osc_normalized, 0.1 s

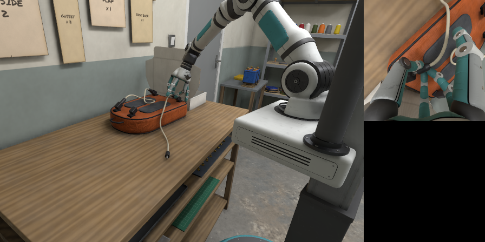R 683 -24 135, 12 38 -92, 98 10 17, 13, tips 0 -16 146, 89 -29 145, 8 11 145, -8 11 145, -87 -29 146. Base. Camera -124 714 452, 65 -65 -39, -69 -72 5

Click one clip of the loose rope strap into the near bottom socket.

[-0.006, -0.005, 0.008, 0.000, 0.000, 0.000, 0.85, 0.000, 0.000, 0.000, 0.000, 0.000, 0.000, 0.000, 0.000, 0.000, 0.000, 0.000, 0.000, 0.000, 0.000, 0.000, 0.000, 0.000, 0.000]
